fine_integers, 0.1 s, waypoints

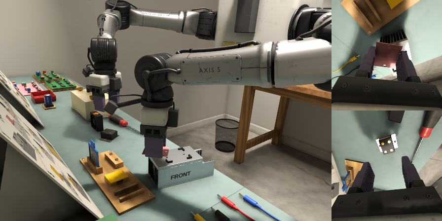R 528 -189 121, 1 0 -100, -91 -42 -1, 56. L 543 112 107, 1 0 -100, -70 -71 -1, 43. Camera 826 508 368, -58 -74 -34, -80 60 3
52768,-18936,12106,-26416,16939,-58,5600,54315,11170,10663,-28993,11954,-70,4315

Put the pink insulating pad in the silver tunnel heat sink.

52781,-18835,11997,-26546,16788,6,5600,52641,10918,10894,-29947,9679,5,3943
